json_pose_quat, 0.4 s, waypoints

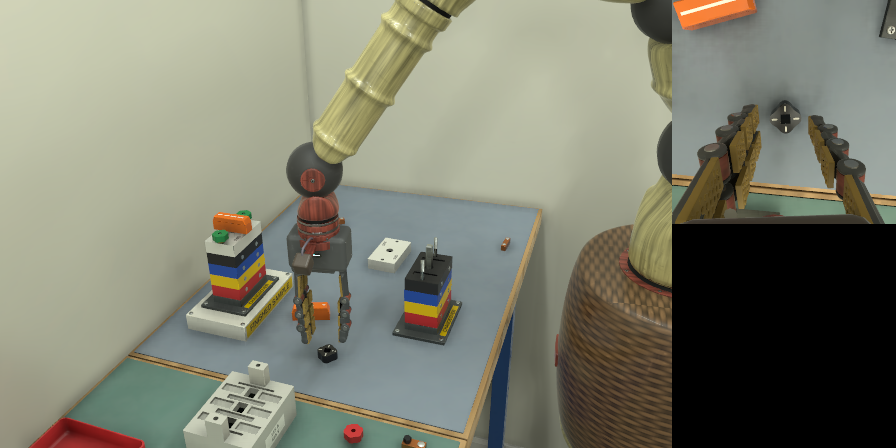R 567 152 58, 0 0 -100, -100 -8 0, 45. Camera 244 1006 705, 29 -84 -45, -95 -30 -5
{"arm": {"position": [0.567, 0.152, 0.058], "rotation": [0.001, -0.733, 0.680, 0.001], "gripper": 0.045}}

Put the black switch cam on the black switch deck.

{"arm": {"position": [0.566, 0.154, 0.023], "rotation": [-0.001, -0.736, 0.677, -0.003], "gripper": 0.028}}
